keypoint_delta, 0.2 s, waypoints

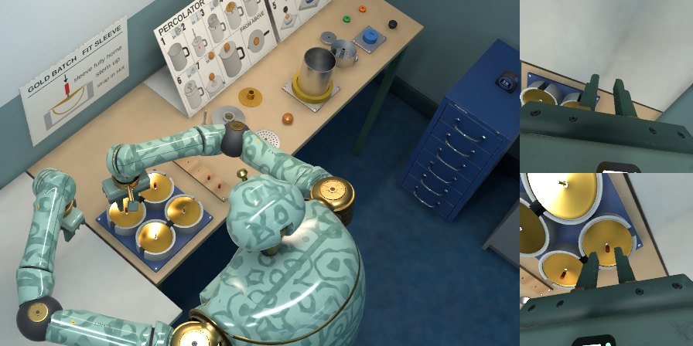R -135 1671 939, -1 100 0, -87 -1 -50, 26. L -275 1610 812, -1 100 -2, -87 0 49, 24. Base. Camera 2559, 11 84 53, 99 -13 0

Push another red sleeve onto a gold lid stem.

R525491517501501500501501500 L500500500 B500500500
